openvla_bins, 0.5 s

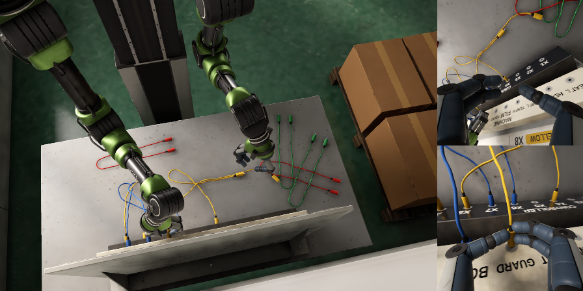R -165 282 1121, 19 47 86, 95 -31 -5, 3, tips 0 -9 127, 12 11 129, -12 13 132. L 105 70 1108, -15 56 81, 83 52 -21, 25, tips 0 22 129, 12 -20 130, -12 -20 130. Base. Camera 2153, 0 -38 -93

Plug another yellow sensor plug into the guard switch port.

129 131 125 128 128 128 1 128 128 128 128 128 128 128 128 128 128 127 128 128 128 128 50 128 128 128 128 128 128 128 128 128 128 128 128
